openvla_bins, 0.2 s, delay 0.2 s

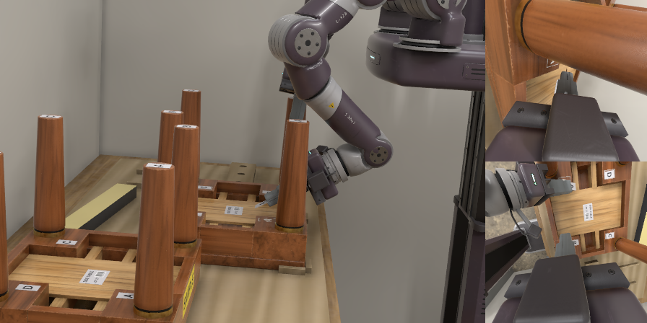R 107 -70 1691, -22 97 -6, -97 -22 0, 0. L 58 73 1601, -89 45 6, -45 -87 -21, 0. Base. Camera 1391, 6 -97 -22

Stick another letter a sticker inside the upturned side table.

118 140 108 129 130 127 0 128 131 127 125 127 131 0 128 128 128
